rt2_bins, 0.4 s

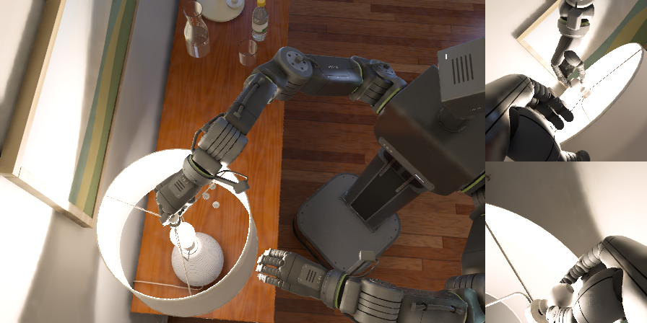R 710 -222 696, 31 0 -95, 95 -1 31, 10, tips 12 24 104, 14 55 105, 5 38 52, -9 36 47, -18 35 43. L 618 -18 709, 25 -45 -86, -37 78 -51, 33, tips 13 -17 104, 17 -62 105, 3 -62 105, -11 -64 103, -23 -65 92. Camera 743 23 1554, -24 -27 -93, -76 65 1

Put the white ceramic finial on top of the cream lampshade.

0 129 127 128 128 128 128 255 128 128 128 128 128 128 128 128 128 128 128 128 128 128 128 128 128 128 128 128 128 149 128 128 128 128 128 128 128 128 128 128 128 128 128 128 128
